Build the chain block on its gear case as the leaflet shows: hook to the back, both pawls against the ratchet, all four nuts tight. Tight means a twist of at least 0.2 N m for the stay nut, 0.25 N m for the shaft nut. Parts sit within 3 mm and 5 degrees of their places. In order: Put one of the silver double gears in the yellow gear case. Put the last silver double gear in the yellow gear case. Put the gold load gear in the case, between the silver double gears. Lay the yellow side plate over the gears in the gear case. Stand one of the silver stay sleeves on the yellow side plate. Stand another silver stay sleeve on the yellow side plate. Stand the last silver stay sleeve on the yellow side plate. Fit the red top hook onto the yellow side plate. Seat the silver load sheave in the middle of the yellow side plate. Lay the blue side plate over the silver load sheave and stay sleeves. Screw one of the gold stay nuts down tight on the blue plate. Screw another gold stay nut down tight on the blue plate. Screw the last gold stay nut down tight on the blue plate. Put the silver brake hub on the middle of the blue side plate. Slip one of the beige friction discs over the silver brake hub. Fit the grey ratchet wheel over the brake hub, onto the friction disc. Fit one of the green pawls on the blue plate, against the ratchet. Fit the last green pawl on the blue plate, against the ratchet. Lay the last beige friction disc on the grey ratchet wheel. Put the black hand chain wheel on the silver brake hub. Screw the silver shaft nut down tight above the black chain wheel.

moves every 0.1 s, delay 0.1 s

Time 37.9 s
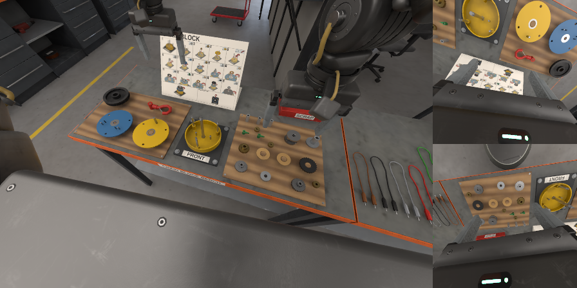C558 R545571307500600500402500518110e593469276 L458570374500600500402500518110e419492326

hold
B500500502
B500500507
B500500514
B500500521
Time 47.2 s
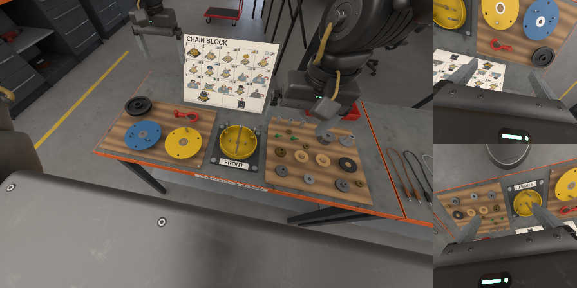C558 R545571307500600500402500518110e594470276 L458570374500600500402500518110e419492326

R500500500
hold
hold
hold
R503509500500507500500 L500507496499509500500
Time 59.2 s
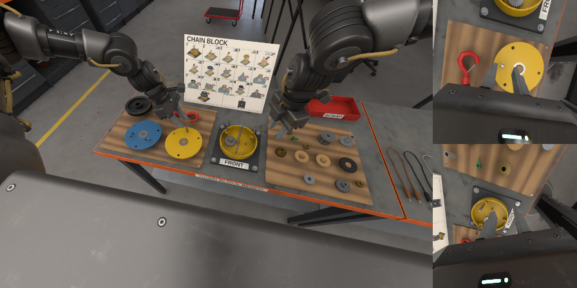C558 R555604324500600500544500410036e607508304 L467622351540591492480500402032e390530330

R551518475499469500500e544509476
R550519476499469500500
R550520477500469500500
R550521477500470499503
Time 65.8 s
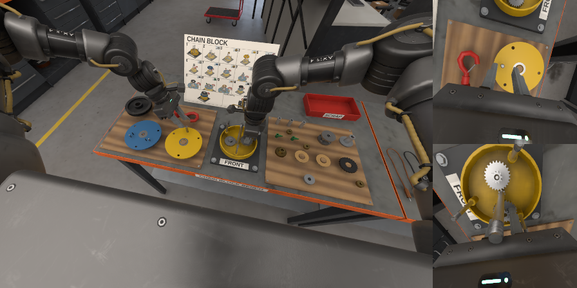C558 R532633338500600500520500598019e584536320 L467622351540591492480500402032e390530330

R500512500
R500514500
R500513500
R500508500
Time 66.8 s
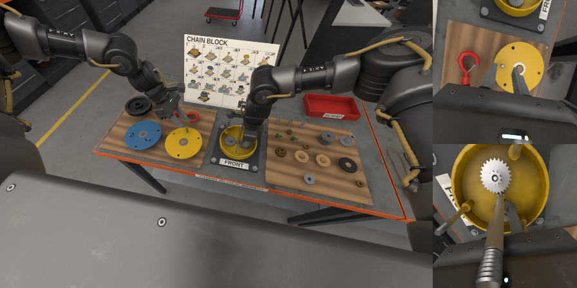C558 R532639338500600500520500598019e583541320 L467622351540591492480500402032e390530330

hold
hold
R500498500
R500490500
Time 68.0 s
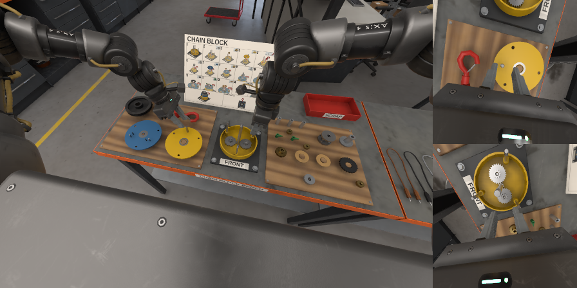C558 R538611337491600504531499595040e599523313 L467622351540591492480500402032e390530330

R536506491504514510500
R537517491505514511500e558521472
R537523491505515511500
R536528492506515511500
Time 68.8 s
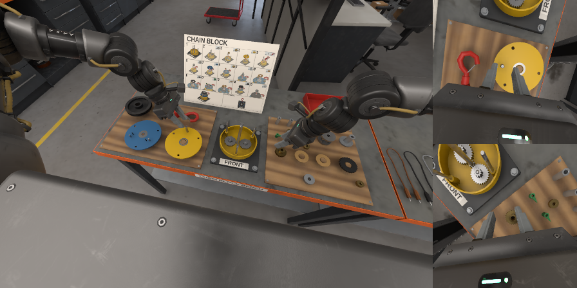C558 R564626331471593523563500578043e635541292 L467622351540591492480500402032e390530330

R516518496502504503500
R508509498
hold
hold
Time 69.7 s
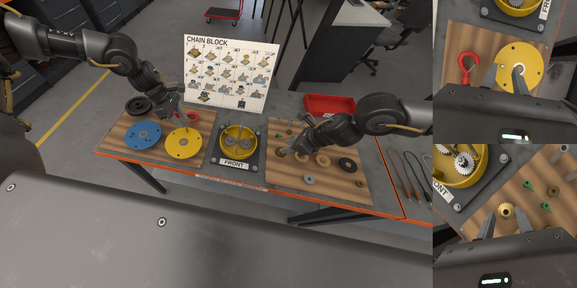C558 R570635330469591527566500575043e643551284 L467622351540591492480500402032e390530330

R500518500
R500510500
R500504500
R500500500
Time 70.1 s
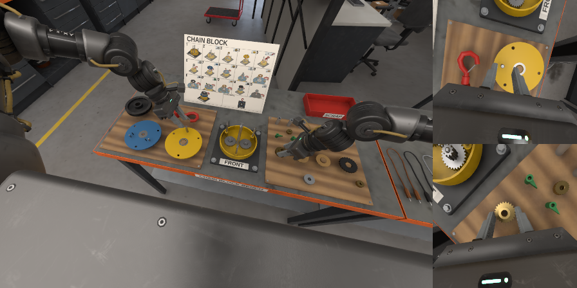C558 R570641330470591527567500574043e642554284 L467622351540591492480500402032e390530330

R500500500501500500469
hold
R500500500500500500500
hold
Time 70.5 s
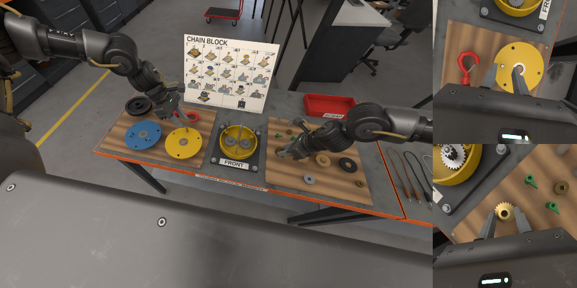C558 R570641330470591528567499574025e642555284 L467622351540591492480500402032e390530330

hold
hold
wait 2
R500490500e501489501
R499479500
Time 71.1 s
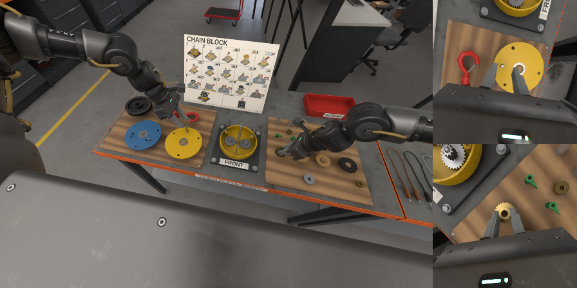C558 R570641330470591527567500574023e642555284 L467622351540591492480500402032e390530330

R496465501
R491456501
R483452503
R475453506
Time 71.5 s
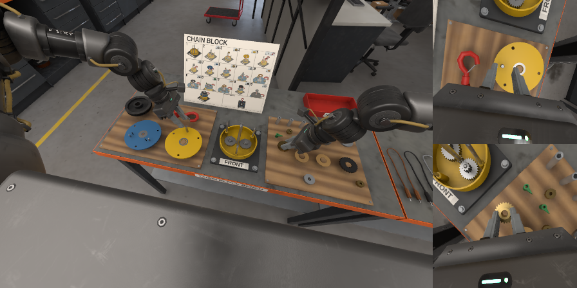C558 R567624331470591528567499574023e641543286 L467621351540591492480500402032e390530330

R466458508
R461463509e469469528
R457467510e465470529
R455470510e463473528
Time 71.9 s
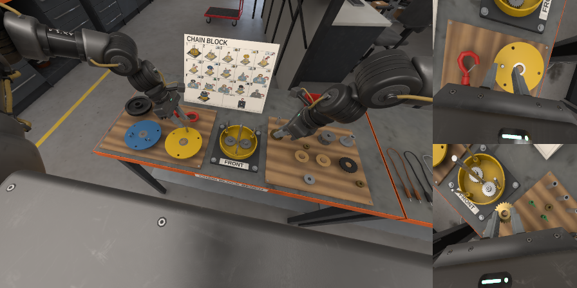C558 R555611333470591527567499574023e633534293 L467622351540591492480500402032e390530330

R452475510e459477528
R451478511e457479526
R453484510
R457490509
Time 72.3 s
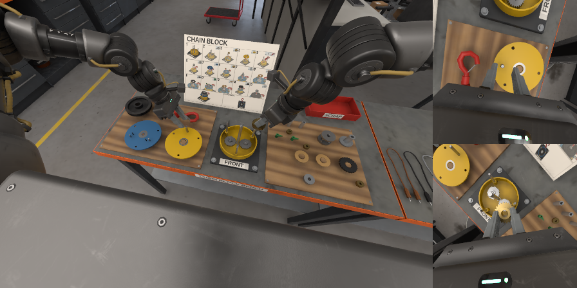C558 R536601337470591527567500574023e617524305 L467622351540591492480500402032e390530330

R468499507
R481504504
R492505502
hold
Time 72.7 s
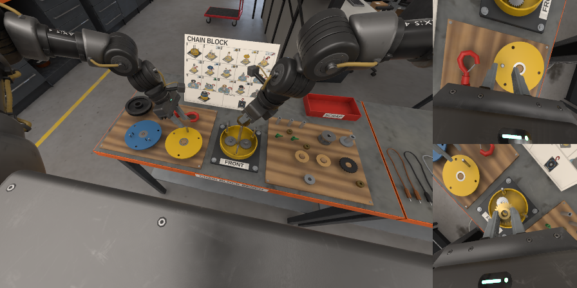C558 R525601340470592527567499574023e604522311 L467622351540591492480500402032e390530330

hold
hold
hold
R500504499
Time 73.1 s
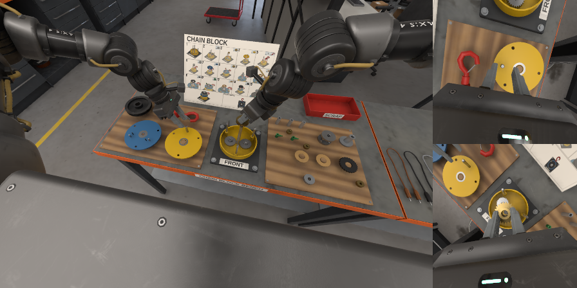C558 R524601340470591527567499574023e603523311 L467622351540591492480500402032e390530330

R501509499
R501514499
R501517500
R500525500
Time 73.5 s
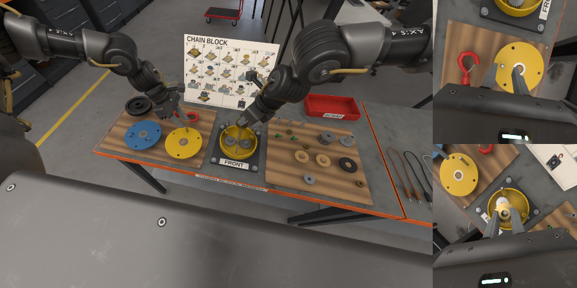C558 R524605340470591527567500574023e603525312 L467622351540591492480500402032e390530330

R500533500
R500541499
R500545500501500501500e500534504
R501544500
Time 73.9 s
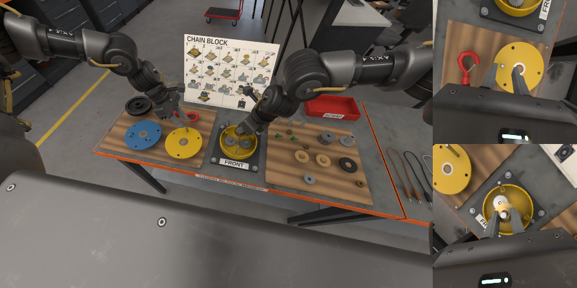C558 R524622340470591528567500574023e603539314 L467622351540591492480500402032e390530330

R500539499
R500529499
R500520499
R500510500
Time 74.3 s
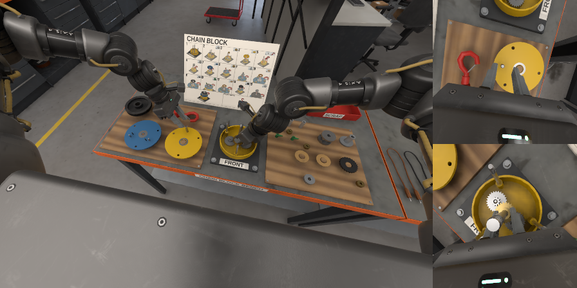C558 R524634340470591528567500574023e603548315 L467622351540591492480500402032e390529330

hold
hold
R500500499500500500513 L501508500
L502518501
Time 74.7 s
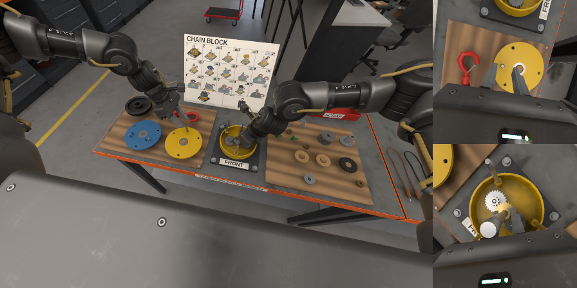C558 R524636340470591528567499574023e603550315 L467622351540591492480500402032e390530330

L503527501
L503531502
L502527501
R500498500 L501520501500500500468
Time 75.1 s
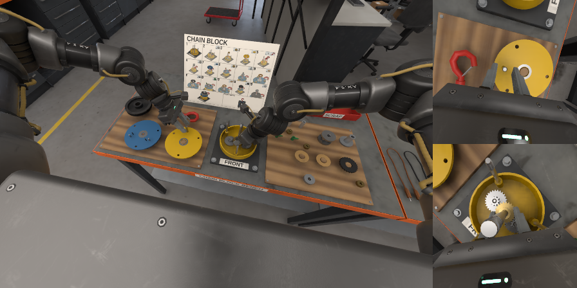C558 R524636340470591528567500574036e603550315 L468632351540591491479500402032e392535332

R500489500 L500510500
R500478500
R500463500
R500453499
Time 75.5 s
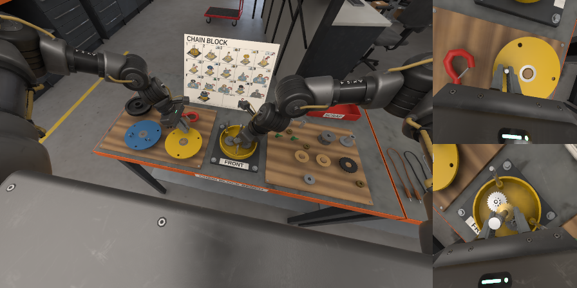C558 R524630340469591528567500574036e603547315 L468636352540591491479500402009e393539333

R500446500e499454496
R501443500499501499500
R505443503498509498500
R512446506497518497500 L500498500
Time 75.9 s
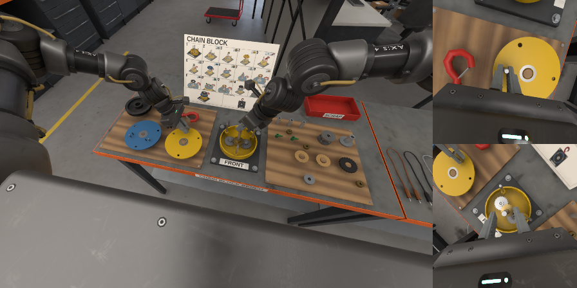C558 R525606340471591529570499571036e603526312 L468636352540591492479500402009e393539333

R522454513495527497500 L501488500
R532465520494533496497 L502476500
R542482525492540496500e492471492 L509461500
R547495526492544497500e489475494 L516451499
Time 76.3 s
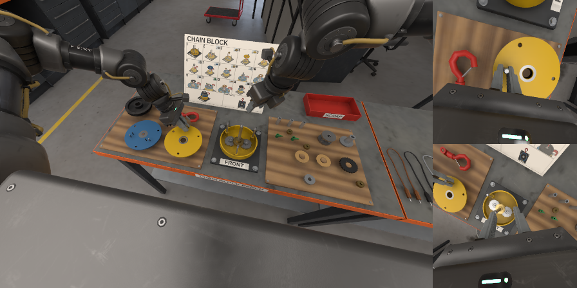C558 R537592347489595529594500535033e601512308 L469629352540592492480501402009e393535332

R547506525492545498500e489485498 L526449499
R544513524492545500500e488494502 L534453500
R541520523491545501500e490508507 L540458500
R539524522491545502500e493518510 L543461501e534475507
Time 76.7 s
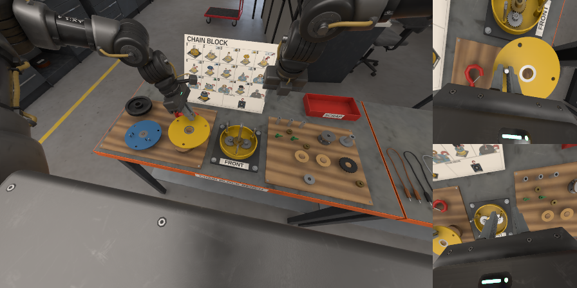C558 R554596358505598519596500473033e596509309 L481611352540592492480501402009e400523334

R537529520492546504500e495522511 L546464501e537477507
R534533520494545505500e497526511 L548467500e540480507
R532538518495543506500 L549470499e542482506
R528543516496539506500 L551473500e544485505
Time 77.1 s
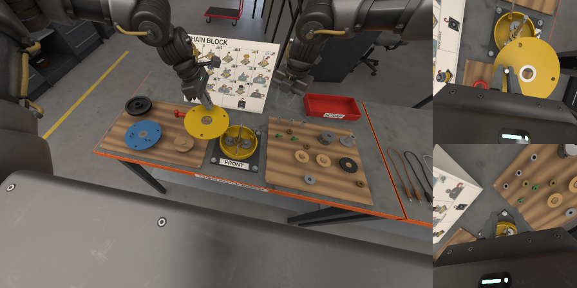C558 R567609366506600504563500422033e595520313 L500598353539592492480500402009e416515337

R522546513497531505500 L552478500e547488504
R515545509498523504500 L553483500e548492503
R507536505499513502500 L547492500e544498503
R502525501500506501500 L539501500e538505503
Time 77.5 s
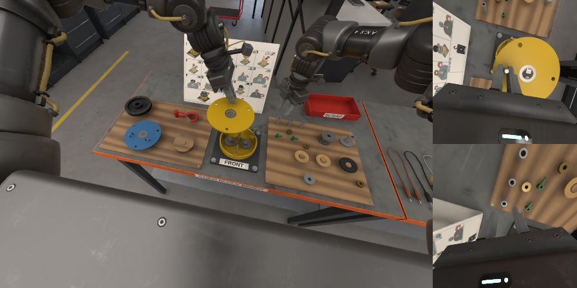C558 R574626370500600499533499405033e595535316 L520592353539592492479500402009e435512338

R499511500 L523515499e525513505
L510526499e513519506
L502537499e506525508
L499540499e504527508
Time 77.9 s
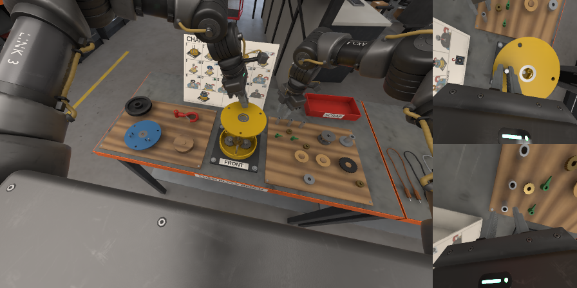C558 R574629370500600499531499405033e595537317 L527600354540592493480501402009e442516340

L498534499e503523506
R500500499 L498523499e501517504
L499510499e500509502
L499501498e499503501
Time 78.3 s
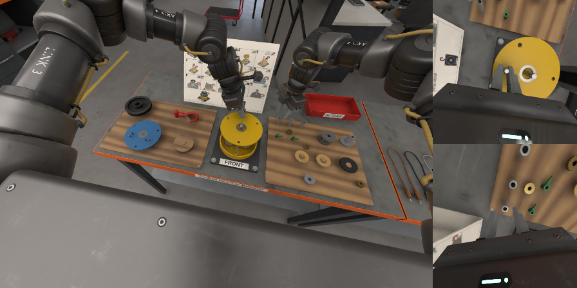C558 R574629370500600499531499405033e595537317 L527613353540592492479501402009e443525342

Le500500500
R500500499
L499498500498500500500
hold
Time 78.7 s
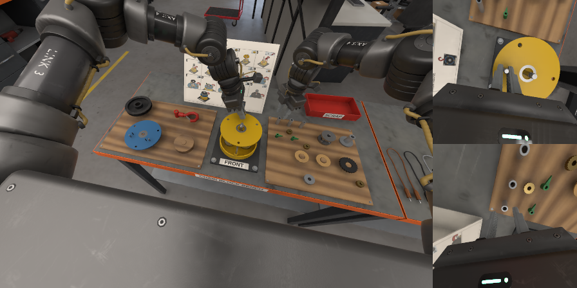C558 R574629370500600500531500405033e595537317 L527614353540592492479501402009e443526343

hold
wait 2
L499497498
R500499499 L499497497
hold
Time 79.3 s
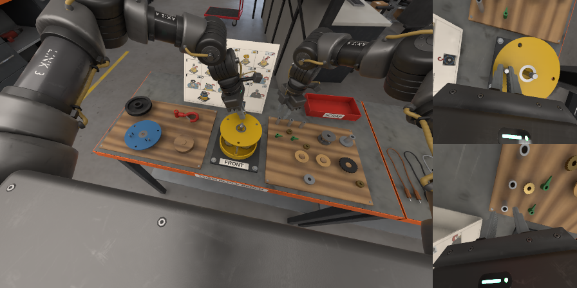C558 R574629370500600499531499405033e595537317 L527614353540591492479500402009e443527343

hold
R499499499 L500497499
hold
R500499499
L499499499498500500500
L499504499
L499508499
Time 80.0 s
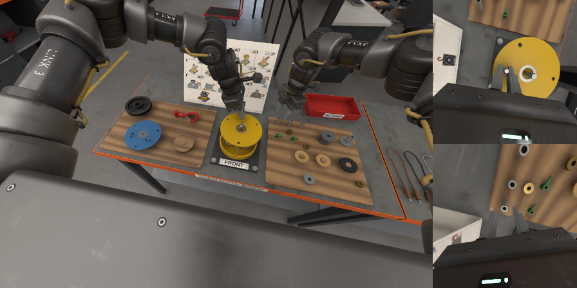C558 R574629370500600499531499405033e595537317 L527614353540591492479500402009e443527343

L499509499498500500500
L499511499
L499515498
L500520498
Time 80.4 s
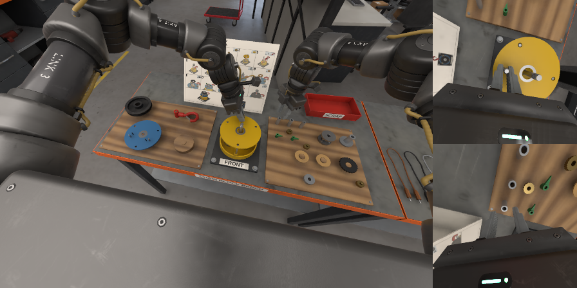C558 R574629370500600499531499405033e596537317 L527619353540591491479499402009e444531344

L500524498
L499523499e503516502
L499518499e503511501
L500511499e503506500
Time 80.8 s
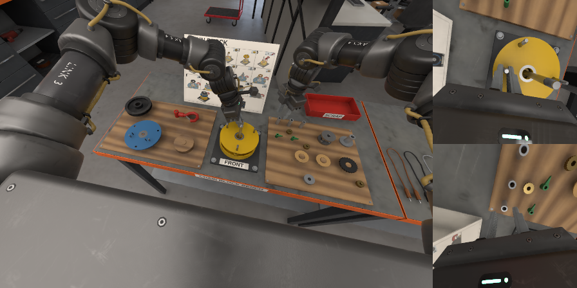C558 R574629370500600499531499405033e595537317 L527628353539591491480499402009e445537344

L499509498
L499505499
hold
hold
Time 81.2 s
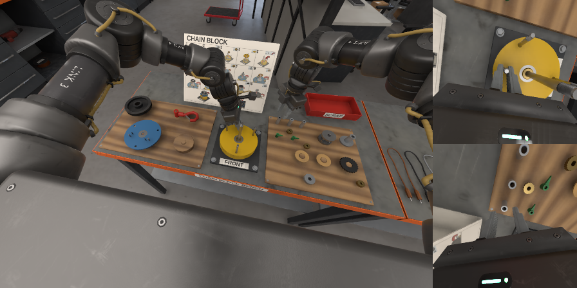C558 R574629370500600500531500405033e596537317 L527632353540591491479499402010e446539345

hold
R500509500 L500500499500500500514
R499518500501500500500
R499522500
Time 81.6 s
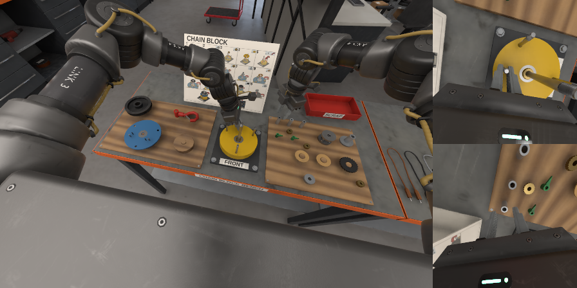C558 R574631370500600500531500405033e596537317 L527632353540591492479500402009e446539345

R500519500
R501511500
hold
hold
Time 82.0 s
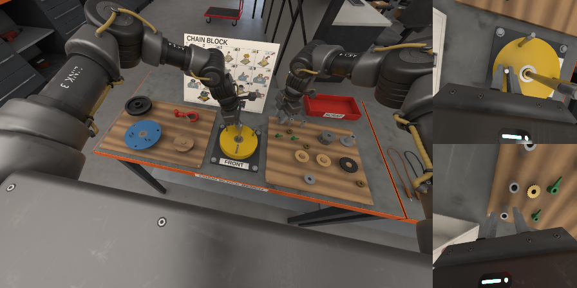C558 R574637370500600500531500405033e595543317 L527632353540591491479500402015e446539345

R500499500500501500474
hold
R499500500500500500500
hold
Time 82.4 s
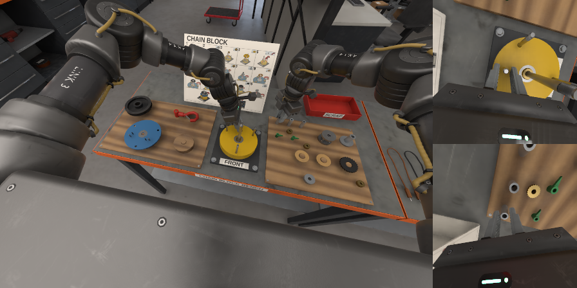C558 R574637370500600500531500405015e595543317 L527632353540591491479499402023e446539345

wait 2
L500498500
L500489500
L499477501
L494462502500500501500
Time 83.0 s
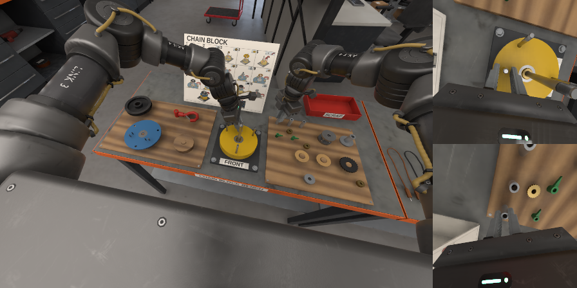C558 R574637370500600500531500405015e595543317 L527631353540591491479499402023e446538345

L487455504501500503503
L474458510501500506500
R500499500 L461468514501501507510
R500490500 L450484519502501509500
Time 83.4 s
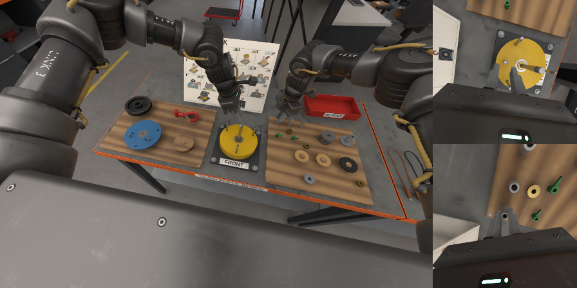C558 R574637370500600500531500405015e595543318 L520614356535593492480499402031e439523343

R499479500 L444496522502501510506
R498468499 L442506522502501511500
R495464497 L442512521503501511500e485493498
R483463495 L443517521503501511500
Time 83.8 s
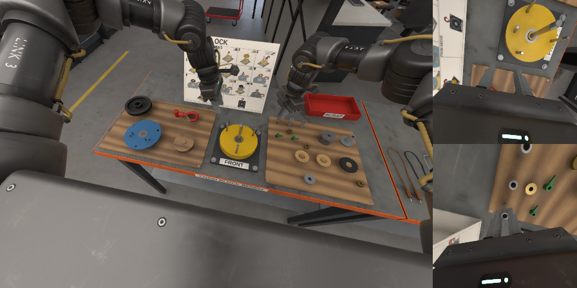C558 R573628370500600501531501405015e596535316 L498613364522597494478499402040e431519341

R469466491 L444520522503501511500e485508501
R457472487e485478501 L444523522503501510500e484516502
R452476486e479476501 L445524521503502509500e482521503
R449480485e475478502 L448524520502501508500e482521502
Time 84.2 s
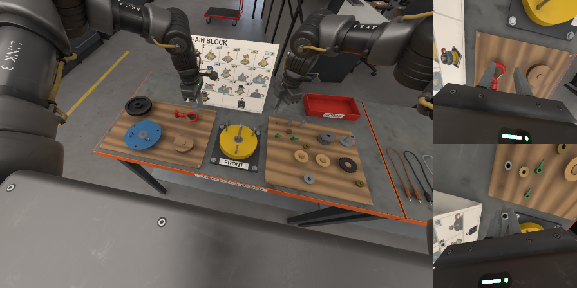C558 R563617367500600501531501405015e593529316 L479620371510599498477500403040e426522341

R448483484 L454523517502501507500e482524502
R448486483 L465518513e485519501
R448488483e467486502 L477513509501500503500
R447491483e464488502 L488507505
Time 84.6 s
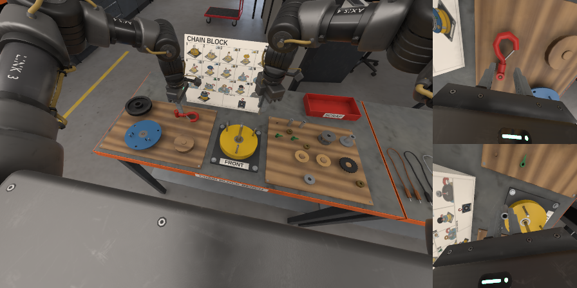C558 R540610359500600500531500405015e580521317 L459630378501600500475500403040e418531342

R447493484e463493502
R449497484e464499502
R454500486
R466505490
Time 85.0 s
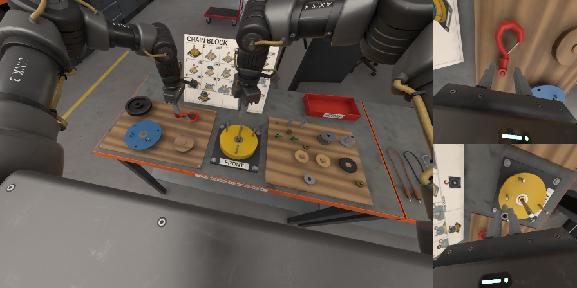C558 R522608354500600500531500405015e569519318 L457631379500600500476500403040e418532342

R478507494
R490506497
hold
hold
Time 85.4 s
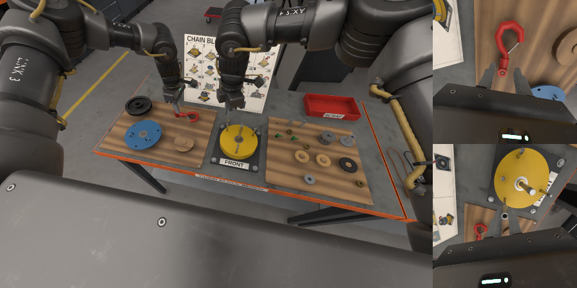C558 R512610351500600500531500405015e561521318 L457631379500600500476500403040e418531342

hold
hold
hold
hold
